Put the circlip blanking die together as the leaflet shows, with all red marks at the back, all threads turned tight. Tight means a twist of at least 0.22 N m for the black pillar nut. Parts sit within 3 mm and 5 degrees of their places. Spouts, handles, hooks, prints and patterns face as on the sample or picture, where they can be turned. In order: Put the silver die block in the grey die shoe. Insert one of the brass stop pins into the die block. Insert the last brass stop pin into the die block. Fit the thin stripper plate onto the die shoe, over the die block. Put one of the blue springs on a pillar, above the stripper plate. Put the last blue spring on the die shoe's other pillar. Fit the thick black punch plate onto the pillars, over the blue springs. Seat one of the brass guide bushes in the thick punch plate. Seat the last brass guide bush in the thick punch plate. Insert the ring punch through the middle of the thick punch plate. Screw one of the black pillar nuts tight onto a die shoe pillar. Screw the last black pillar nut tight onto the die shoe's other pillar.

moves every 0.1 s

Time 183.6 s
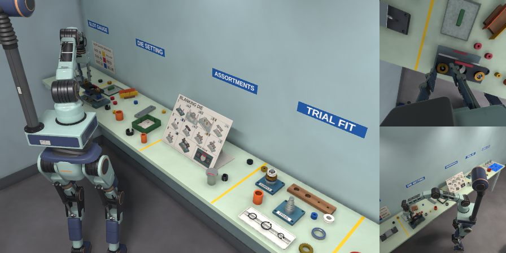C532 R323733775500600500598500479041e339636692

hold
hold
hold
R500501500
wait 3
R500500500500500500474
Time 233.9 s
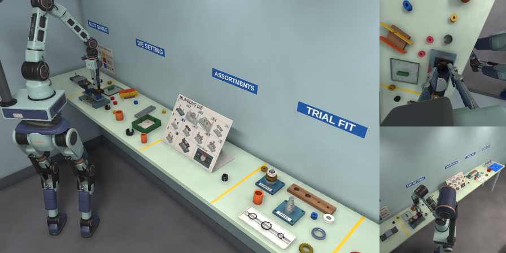C532 R347733752499600500474499404031e304596716

R502501498500555500500
R501501497500555500500
R501501497500554500500
R500502497499554500500
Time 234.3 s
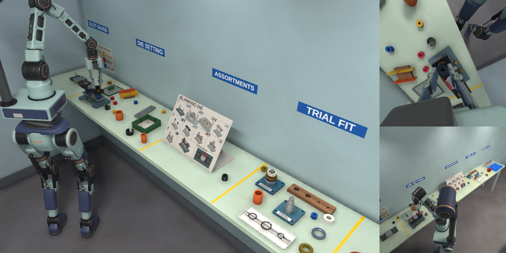C532 R348733752500600500407500463031e299598720

R499502497499555500500
R499502497499554500500
R498502498499552500500e482510516
R498502498499544501500
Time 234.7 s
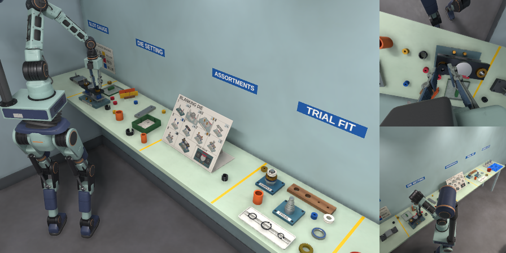C532 R348733752500600501408500539031e292600725

R498502498499533501500
R498502498499518501500
hold
R498502498499501501500
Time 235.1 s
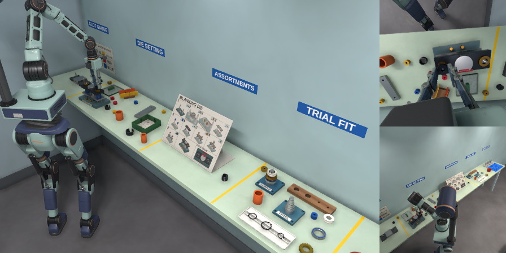C532 R348733752501600501419500559031e289602728

hold
hold
R498502498499485501510
R498502498499469501500
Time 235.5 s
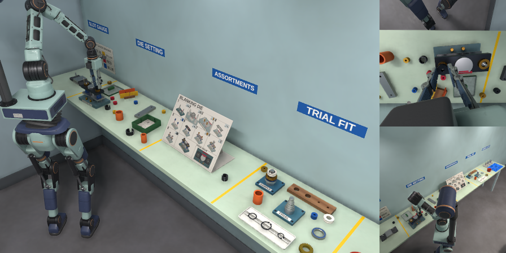C532 R347734752500600500412500547035e289602727

R499502498499456501500
R501500499500449500500
R502499499501446500500
R502500499500446500500
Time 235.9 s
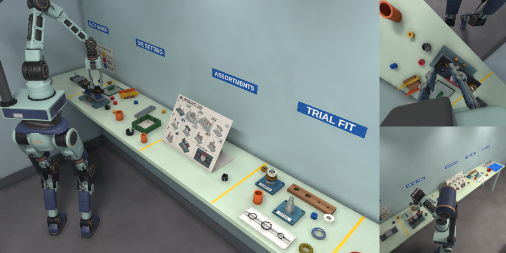C532 R348734751500600500403500474041e296599722

R502500500500446500500
R501500501500446500500
R501500501500446500500
R501500501501446500500
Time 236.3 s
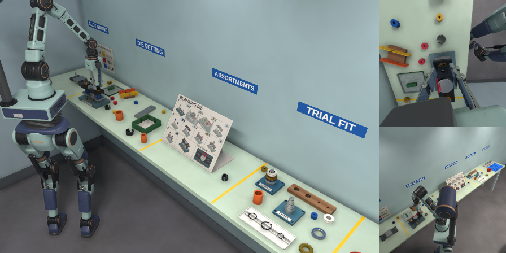C532 R348734751500600500452500412041e302597718

R500500501501446500500
R500500500500446500500
R500499501500446500500
R500500502500447500500
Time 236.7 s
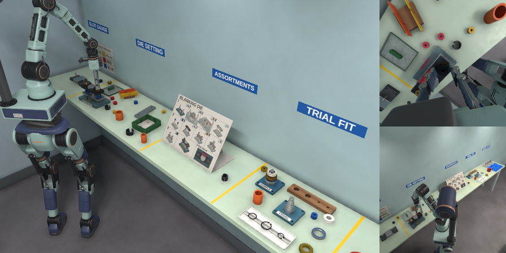C532 R348734752500600500532500405041e307596714

R500500501500447500500
R500500501500446500500
R500500501500446500500
R499500500500447500500
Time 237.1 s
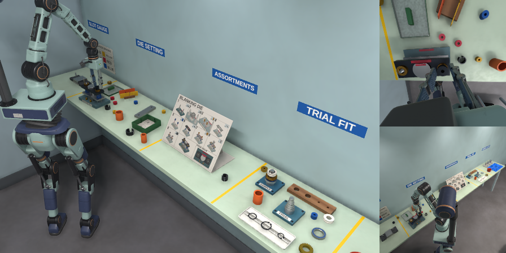C532 R348734752500600500590500457041e311596712

R499500500500447500500
R499500500500446500500
R499500501500446500500
R498500500500446500500
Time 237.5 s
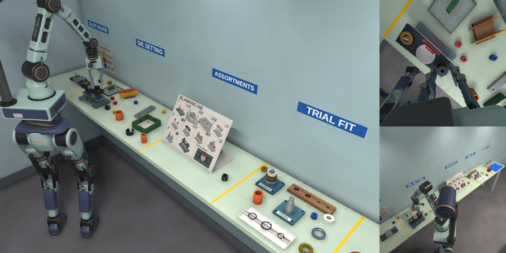C532 R347734753500600500593500536041e315595708

R499500499500446500500
R499500499501447500500
R499500500501447500500
R499500500500445500500
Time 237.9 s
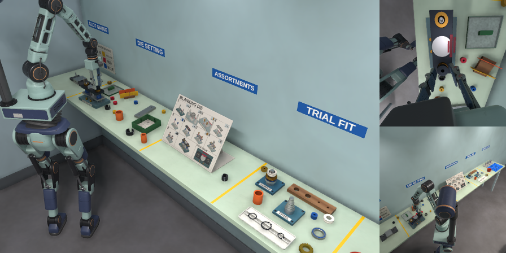C532 R347734752500600500538500592041e319595705

R499500499500446500500
R500500499500448500500
R500500499500457500500
R500500500500467500500
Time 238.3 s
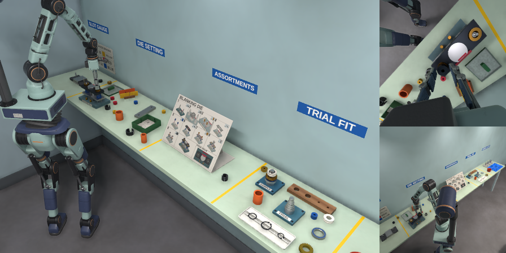C532 R347734752500600500469500595041e323596702

R500500500500482500500
hold
hold
R500500500500515500460
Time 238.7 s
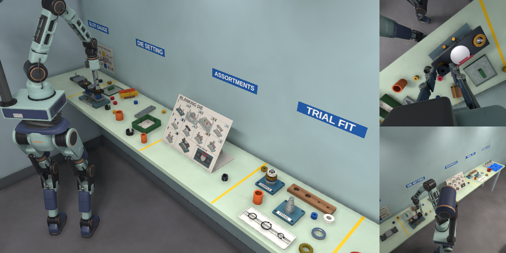C532 R347734752500600500462500592041e324596701

R500500500500531500500
R500500501500543500500
R500500501500550500500
R500500501500553500500
